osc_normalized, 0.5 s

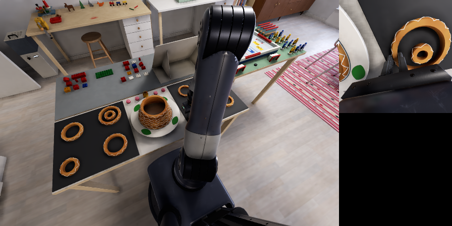R 340 -159 23, -1 1 -100, 0 -100 -1, 16. Base. Camera 5 125 694, 50 -22 -84, -40 -92 0

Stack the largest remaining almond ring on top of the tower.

[-0.003, -0.003, 0.243, 0.000, 0.000, 0.000, 0.74, 0.000, 0.000, 0.000]
